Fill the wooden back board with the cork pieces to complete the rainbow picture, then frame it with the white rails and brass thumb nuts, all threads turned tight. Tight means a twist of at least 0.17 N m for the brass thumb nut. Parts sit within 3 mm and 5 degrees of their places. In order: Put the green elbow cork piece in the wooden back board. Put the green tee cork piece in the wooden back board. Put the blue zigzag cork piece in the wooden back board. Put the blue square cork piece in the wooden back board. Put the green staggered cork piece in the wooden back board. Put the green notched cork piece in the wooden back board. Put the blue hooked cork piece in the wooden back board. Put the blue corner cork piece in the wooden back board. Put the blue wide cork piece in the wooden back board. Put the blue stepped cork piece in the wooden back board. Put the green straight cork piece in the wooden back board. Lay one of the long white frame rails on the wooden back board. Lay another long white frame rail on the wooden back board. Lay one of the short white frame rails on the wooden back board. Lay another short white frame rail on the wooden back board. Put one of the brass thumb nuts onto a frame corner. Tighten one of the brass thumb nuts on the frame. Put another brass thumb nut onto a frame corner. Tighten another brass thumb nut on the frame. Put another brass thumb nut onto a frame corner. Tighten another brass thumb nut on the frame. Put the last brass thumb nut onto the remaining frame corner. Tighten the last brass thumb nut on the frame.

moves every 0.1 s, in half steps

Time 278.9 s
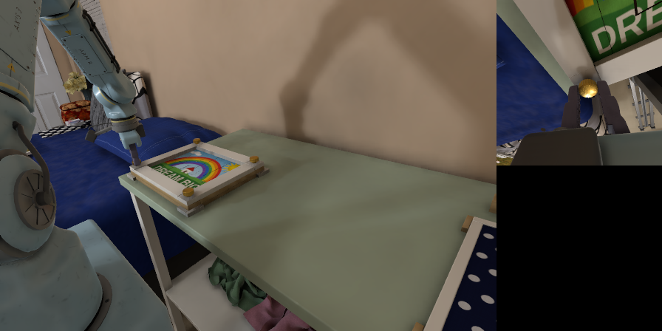C525 R410574433499600500540501408023e411460379

R512500502498616499500e450508497
R513500500498616499500
R511498498500616500500
R510498495500616500500
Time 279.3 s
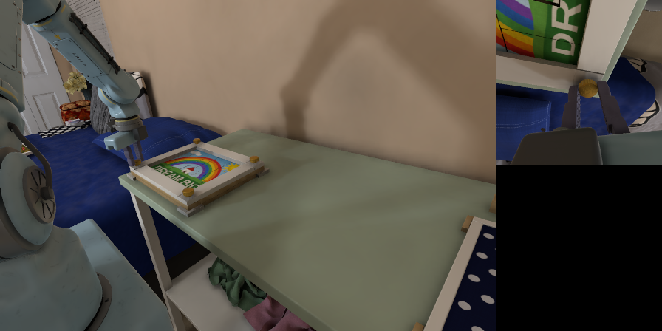C525 R412574433500600500454500411023e401462379

R509500493500616500500
R508500490498616499500
R503498491498600499500
R503498492500578500500
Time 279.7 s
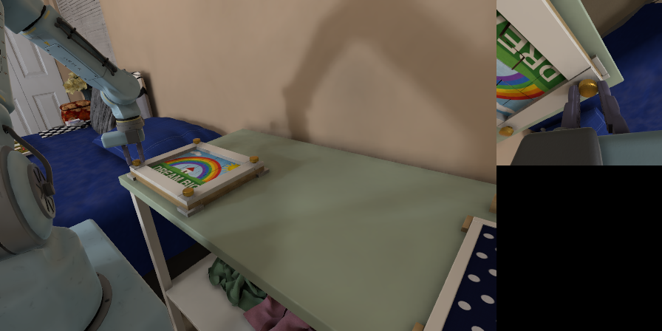C525 R414574431500600500404500471023e391465378

R501498498500528500500
R501498503500472500510
R499500508500426500507
R498500512500398500500
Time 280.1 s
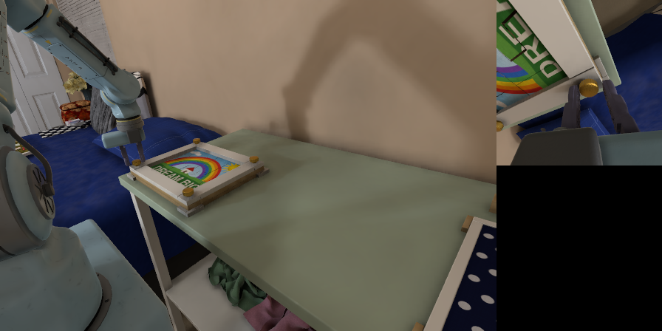C525 R413574432500600500417500445030e393465378

R494500511500386500500
R490500509500382500500
R487500506500382500500
R486500504500384500500
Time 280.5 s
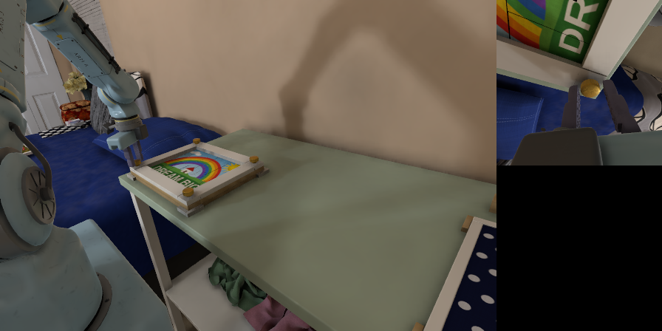C525 R412574434500600500479500402030e403462379

R485498499500384500500
R487500495500384500500
R487500494500384500500
R491500490500384500500
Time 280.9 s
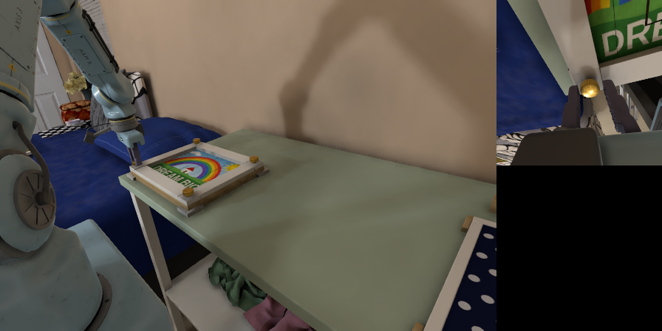C525 R408574433500600501571500430030e411460379

R491500488498384499500
R494500487498384499500
R496500486500384500500
R501500485500384500500
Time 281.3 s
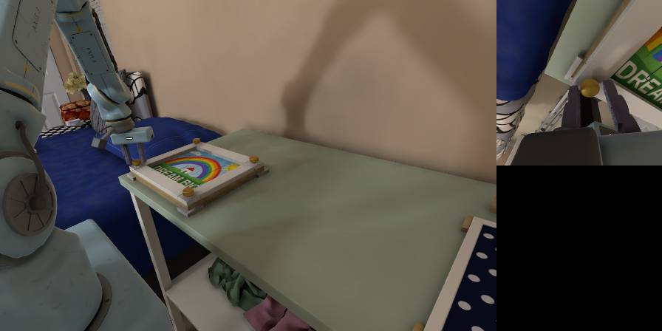C525 R407574430500600500599500511030e420459379

R505500487500384500500
R506502487500386500500
R508500488500386500500
R510500491500386500500
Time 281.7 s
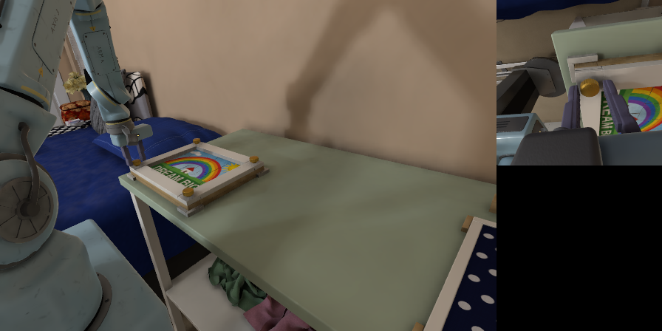C525 R409574428500600501563500578030e430459379

R513500494500384500500
R516500497500384500500
R515500501498384499500
R513500505500390500500
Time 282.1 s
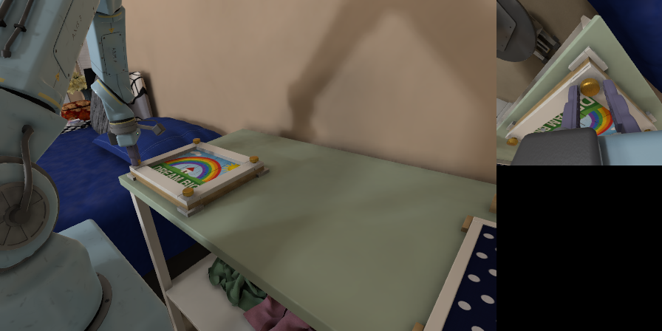C525 R412574427500600501470500595030e441461380

R511502506499392502500
R511500506499392502500
R507500509500400500500
R503500510500420500500e532520507
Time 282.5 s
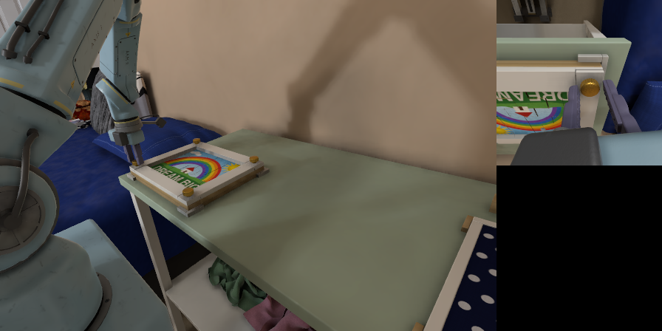C525 R414573429500600501412499547030e450465381

R500500506500444500500e523518506
R501500503500474500500
hold
hold
hold
